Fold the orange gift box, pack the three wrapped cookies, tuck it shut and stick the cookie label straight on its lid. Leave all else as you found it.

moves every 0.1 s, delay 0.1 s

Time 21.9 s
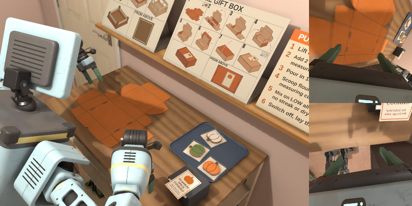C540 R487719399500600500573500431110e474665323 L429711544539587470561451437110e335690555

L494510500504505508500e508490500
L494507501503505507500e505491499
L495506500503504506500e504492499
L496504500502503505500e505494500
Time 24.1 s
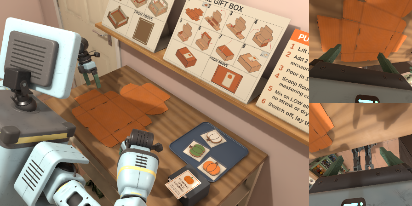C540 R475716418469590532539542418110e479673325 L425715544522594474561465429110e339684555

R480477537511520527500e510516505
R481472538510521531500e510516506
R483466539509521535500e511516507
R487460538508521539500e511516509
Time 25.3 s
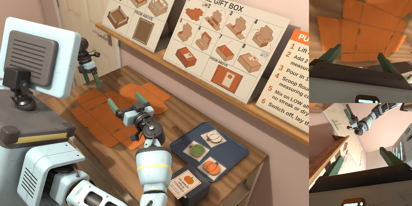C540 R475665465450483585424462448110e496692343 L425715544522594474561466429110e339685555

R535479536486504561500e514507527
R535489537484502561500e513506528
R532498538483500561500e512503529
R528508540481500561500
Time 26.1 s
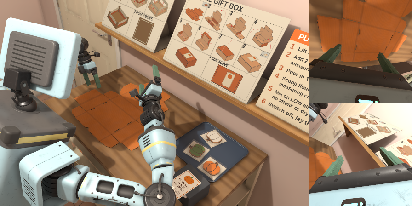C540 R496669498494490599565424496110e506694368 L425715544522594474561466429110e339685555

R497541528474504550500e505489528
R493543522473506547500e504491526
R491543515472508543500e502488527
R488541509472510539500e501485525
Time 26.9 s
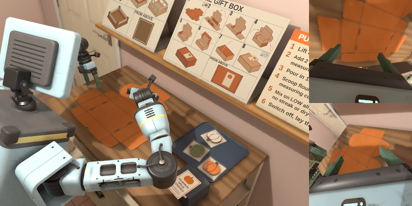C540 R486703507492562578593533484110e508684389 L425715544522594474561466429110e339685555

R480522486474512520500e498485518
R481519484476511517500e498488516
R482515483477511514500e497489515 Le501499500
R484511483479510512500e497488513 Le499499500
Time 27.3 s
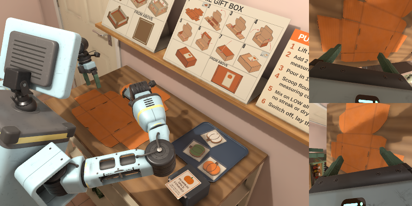C540 R478711500484583554577545454110e507678396 L425715544522594474561466429110e339684555

R486509484481509509500e497491511
R488506485484508507500e497491509
R490505487486506506500
R492502489489505504500
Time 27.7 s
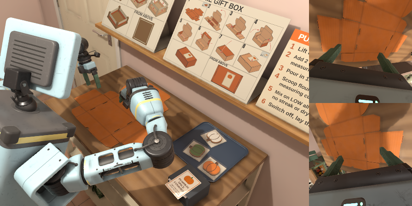C540 R472715493479592533564538434110e505675401 L425715544522594474561465429110e339684555

R494502491491504503500
R496501494494503502500
R497500497497501501500
hold
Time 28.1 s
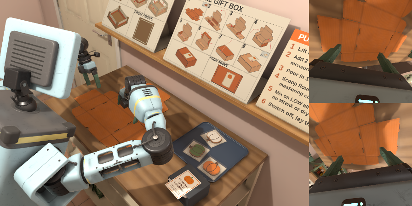C540 R471715491478594527561535429110e505674402 L425715544522594474561465429110e339684555

R500500500499500500500
hold
R500500500
R500501500 L500501500
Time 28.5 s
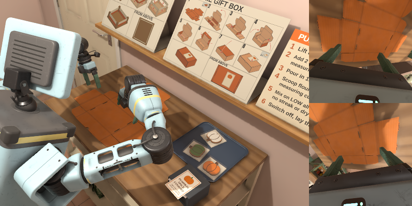C540 R471715491478594526561534428110e505673403 L425715544522594474561465429110e339684555

R500506500 L499506500
R500513500501500500486 L499512500500500500486
R500518501 L499517501
R500520501500500500473e501506500 L499520501501500500467
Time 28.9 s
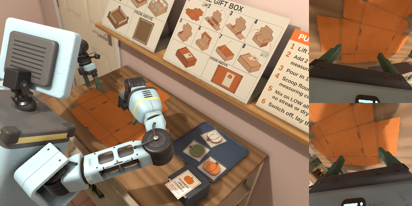C540 R471720491478594526561534428096e505676402 L425720545522594474561466428096e338687555

R499521501 L499521501
R499521501500499500475 L499520500500500500475
R499521501 L499521500
R500521501500500500475 L499521501500499500475
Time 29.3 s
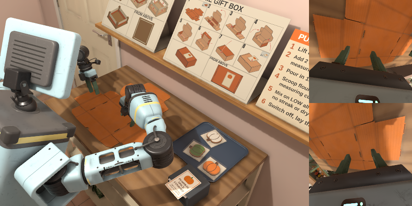C540 R470729491478594526561534429057e506680403 L424729545522594474561466428057e336691555

R500521501 L499521501
R499522501500500500475 L499521500500500500475e498505500
R499523501 L499522501
R500522501500500500477e500508502 L499521501500500500477
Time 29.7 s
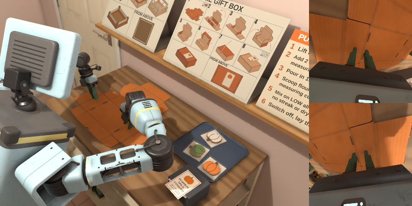C540 R470738492478594526561534429018e506684403 L424738545522594474561466429018e335694555

R500519500e500505501 L499519500
R500515500 L499515500
R500509500 L500508500
hold
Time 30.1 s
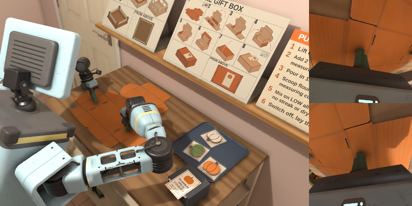C540 R470743492478594527561535429000e506686403 L424743545523594474561466429000e334696555

L500506500
hold
R500507499 L500506499
R500506498499499500500 L498506494500499501500
R499506495 L495505487500498501500
R497506487499498500500 L492506478499498501500
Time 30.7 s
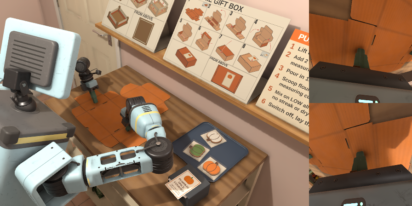C540 R470743492478594527562535430000e506686403 L423743544523594476562466429000e333696555

R495506479499497500500 L490506471499498501500
R495506475499497500500 L489507469499497501500
R494507474498497500500 L489507469498497501500
R494507473498497501500 L489506470498497502500
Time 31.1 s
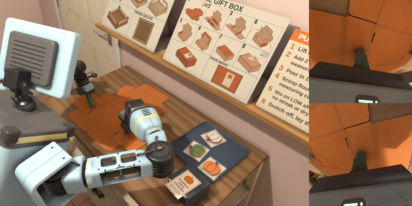C540 R468743484477593527565535433000e507686395 L419743534525594477565466432000e328697555

R494507473498496501500 L490507470499497502500
R494507473498496501500 L490506470499498501500
R494507474498497500500e501499482 L490507470498498501500e495499500
R495508477497497500500 L490507473498498502500e498499500
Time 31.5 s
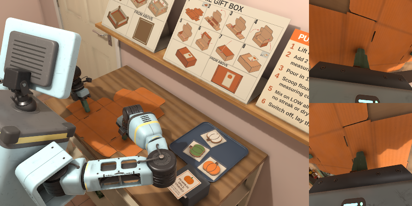C540 R466743475475593526568536436000e508686387 L415743523526594478568466435000e326696555

R495507481 L492507477498498502500
R497507488497498501500 L495507485
R498507493498499501500
L499506495
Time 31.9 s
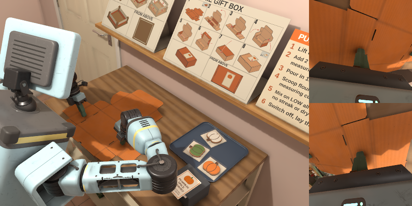C540 R465743469475594525570535438000e508686383 L413743517526594478570466437000e326696555

hold
R499505497 L500504496
R498495497498499500500 L500497496
R494486497498496499500 L503489495499501500500
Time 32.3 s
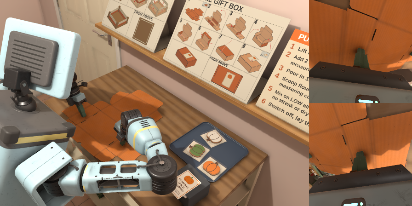C540 R465742468475594524570535438000e508686383 L413742516525594478570466437000e326696555

R478483497499481495500 L518486491497501497500
R461488494499465490500 L534490486494500494500
R450495493499455486500e494485549 L548496481492501492500
R446499491498451485500e489483559 L554499478492501491500
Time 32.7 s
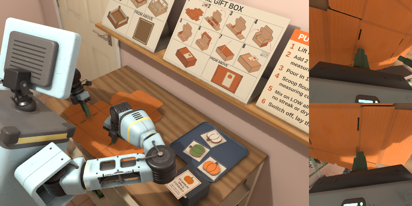C540 R450737466480597512594523474000e507681396 L426738510532590470566457439000e337697555

R444500491498450485500e482481565 L554500478492501491500
R444500491499450486500e474483568 L548502480493501492500e535511493
R444502491499450486500e463484571 L531510487495500494500
R448505492499454486500 L515516494
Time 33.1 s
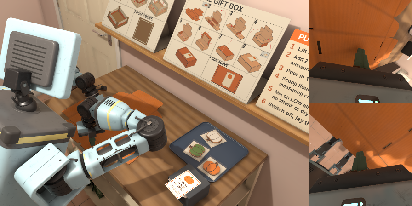C540 R427737462498600501588501547000e496673426 L445740502540583461560444443000e351702552

R463518494499468490500 L504520499
R481527498499483495500 L501516500500500499500
R498523502 L500517500
R507513507500499501500
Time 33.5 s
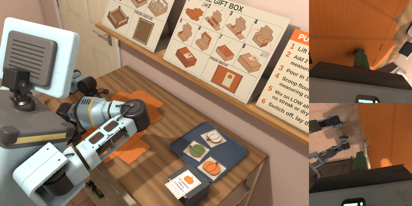C540 R416746461508600500569494573000e485675441 L446743502543581460558442444000e351705552

R509506509500500501500
R508502508
hold
R504500504
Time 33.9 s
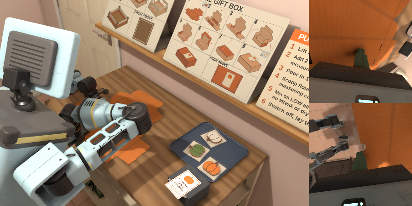C540 R418747463507600500568495573000e487677439 L446743502543581460558441444000e351705552

hold
hold
R505495503502501499500
R506490503503500498500
R508484504504500497500
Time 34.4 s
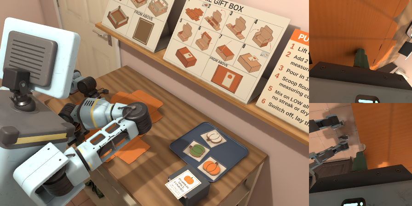C540 R419745463508600502568493573000e487675439 L446743502543581460558441444000e351705552

R511480506504500496500
R515477509505501496500e504479489
R517477512506501497500e506481486
R520480515506504499500e508486483
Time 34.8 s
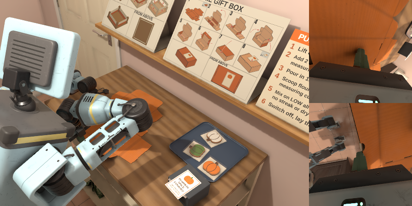C540 R423736466512599509567485572000e488668435 L446743502544581461558441444000e351705552

R522484517505510500500
R523490518503524503500
R522495519502536507500
R520500518500543509500
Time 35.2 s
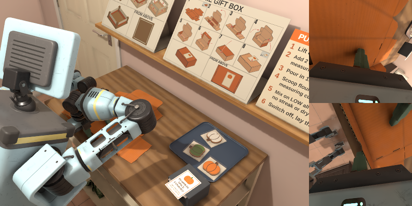C540 R430731473510599510587486547000e492667429 L447743502544581461558441444000e351705552

R518504515499546508500e506504493
R516508514498548507500
R515510512497547506500
R513511510497542505500
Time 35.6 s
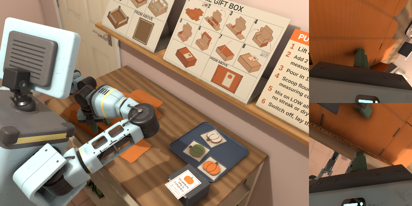C540 R436733479503600503598498483000e494670428 L447743502544581461558441444000e351705552

R510510508497534504500
R507507504498520502500
hold
hold
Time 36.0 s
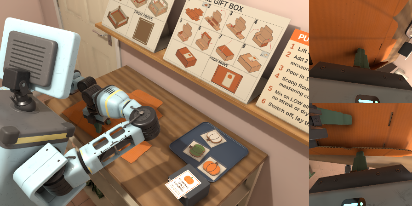C540 R437735481500600501588501453000e495672428 L447743502544581461558441444000e351705552

hold
hold
R504502499499502500500
R505498491499509500500e503493492
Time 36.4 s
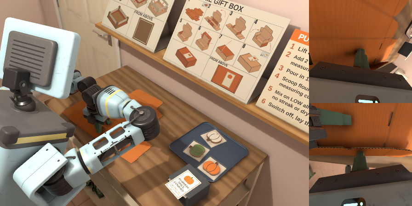C540 R438735481499600501588501453000e495672427 L447743502544581461558441444000e351705552

R506494480499515500500
R506492467498517501500
R506494458496517502500
R505498452494511504500
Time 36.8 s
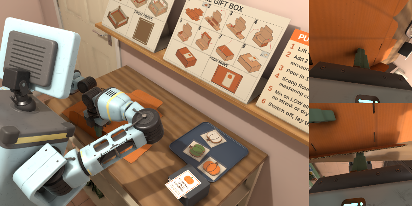C540 R440732468498600498575501434000e499669418 L447743502544581461558441444000e351705552

R506503451493504506500
R514505456e515507456
R524506465e512507454
R528505485501500499500e508505464
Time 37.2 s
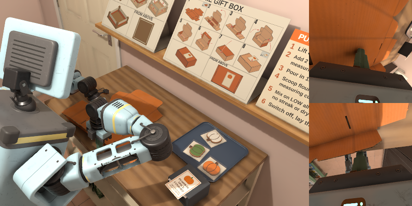C540 R445734449492599493572501431000e505672399 L447743502544581461558441444000e351705552

R528504505502500498500
R525502520502500497500
R521501528502500497500
R514501532
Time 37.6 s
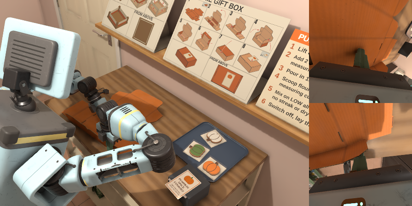C540 R456734455496600496572500431000e506673396 L447743502544581461558441444000e351705552

R507502535
R497501535
R487500532e491496533
R478500527e489495533
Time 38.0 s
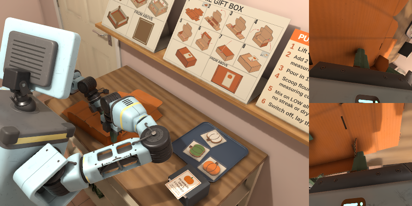C540 R455735468496600496572499431000e503673408 L447743502544581461558441444000e351705552

R472500520e488496531
R472501510e490495523
R477501503e492496516
R487501500
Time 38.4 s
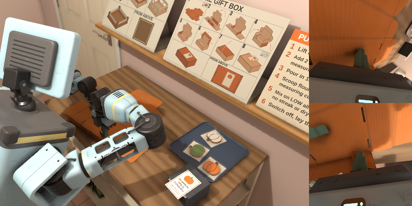C540 R444735473497600496572500431000e499671419 L447743502544581461558441444000e351705552

hold
hold
hold
hold
hold
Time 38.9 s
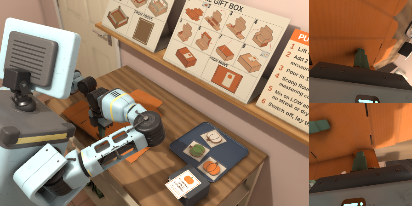C540 R442735473496600497572500431000e498671420 L447743502544581461558441444000e351705552

R501501501
R502502501
hold
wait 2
L498506498
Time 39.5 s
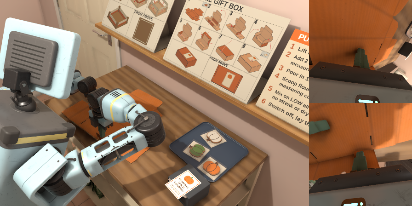C540 R443735473496600497572500431000e499671420 L447743502544581461558441444000e351705552

R502500502501500501500 L496496500
R507499507505500504500 L486489506502501505500
R512499515510500508500 L474485516505500506500e484479506
R513502530516500514500 L461488526508500509500
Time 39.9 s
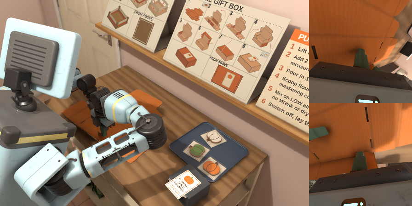C540 R446735478488599507572514432000e501674415 L439738507537586465562449441000e348701553

R509504545521501519500 L451493532510500511500
R500507554522501520500 L445496532510501513500
R493510555522501519500 L441497529508501514500
R491516539516501513500e499530504 L439499523506502515500
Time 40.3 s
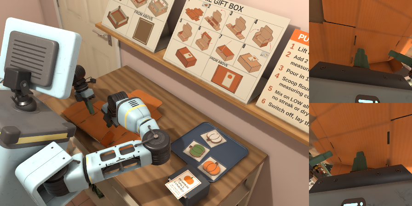C540 R446737498464587533563549440000e504688411 L418736518523594476568467435000e333694555

R495520520509501507500e499519502 L437500516504502517500
R497520507 L437501502502503518500
R499518502501500501500 L440502487500503517500e473492497
R500516501 L447502471499502514500
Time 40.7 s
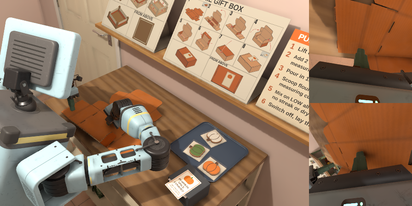C540 R445743503458581541559559445000e504694412 L392736519499598479572486432000e319690554

R500516500 L458502461497501512500
L481502459497501509500
L503501465498501506500
L520500481501500503500
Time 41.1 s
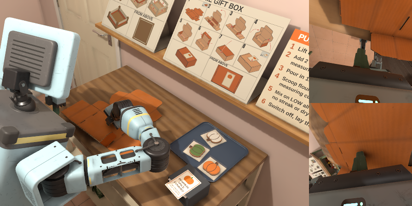C540 R445743503458580542559559445000e504694411 L382737503487596477572493431000e323690555

L527499500503500500500
L528499514505500499500
L526498521506500498500
L526498523507500498500e515492500
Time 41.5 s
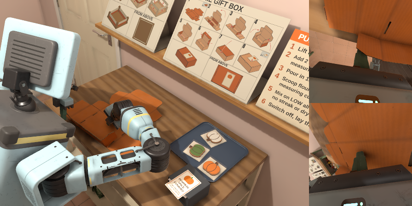C540 R445743503458580542559559445000e504694411 L393736506488598484572498431000e334689555

L528498521507500497500
L531499515506500496500
L533500508506500495500
L532501498505500496500
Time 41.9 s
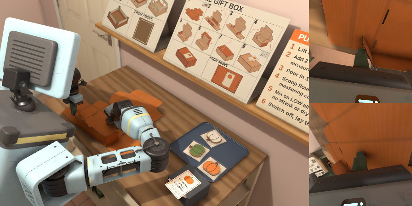C540 R445743503458580542559559445000e504694411 L406735512493600493572500431000e343687555

L530501488504499497500
L524502479502500498500
L518502474
L510502475e521495494
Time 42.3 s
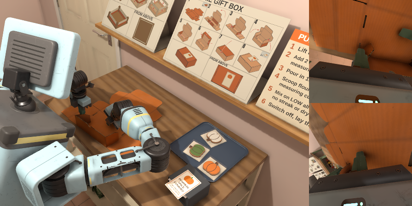C540 R445743503458580542559559445000e504694411 L416735504496600497572501431000e356686552

L504502479e515495495
L501502488e507500498
hold
hold
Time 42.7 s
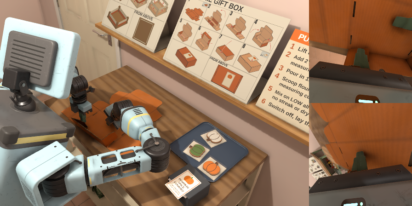C540 R445743503458580542559560445000e504694411 L417735498496600497572501431000e360685550

L501500501
hold
hold
hold
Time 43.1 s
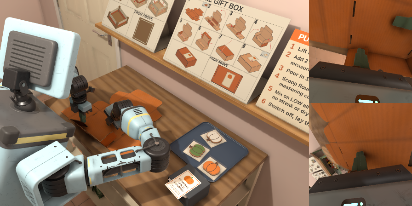C540 R445743503458580542559559445000e504694411 L417735498496600497572501431000e361685550

L500500511
L500500521
L499500529
L498500536
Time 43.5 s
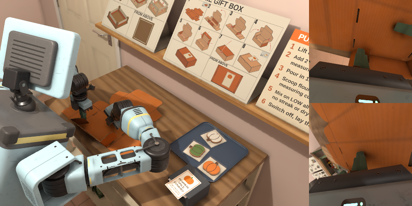C540 R445743503458580542559559445000e504694411 L416735505496600497572501431000e356686552

L497500545500499499500
L496500552501500499500
L498502556502500500500
L502504558502500500500e484498502
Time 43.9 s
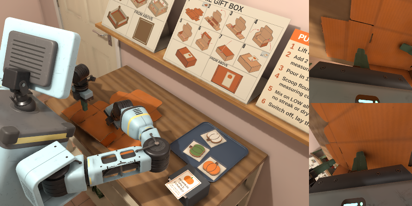C540 R445743503458580542559559445000e504694411 L415735529497600498572501431000e345687554

L509506559503500500500
L514508556504500499500
L512517538503500500500
L507523519502500500500
